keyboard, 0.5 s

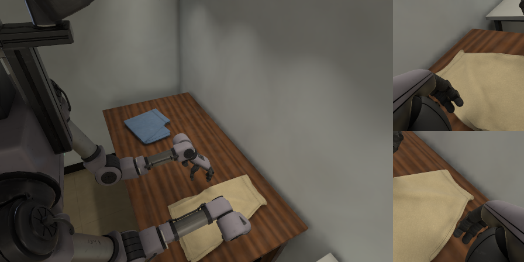R 172 882 446, -15 99 2, 70 9 71, 60, tips 15 9 125, 24 84 126, 5 85 126, -14 84 122, -36 85 109. L 56 883 702, -8 99 -13, -99 -9 -10, 60, tips 15 -9 124, 24 -84 125, 5 -85 125, -14 -84 122, -36 -85 109. Base. Camera 1015, 3 64 77, 100 -4 0

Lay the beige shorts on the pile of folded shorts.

R> d7 f47 w34 i4 e1 j1 L> d23 f47 s16 k3 q2 l2
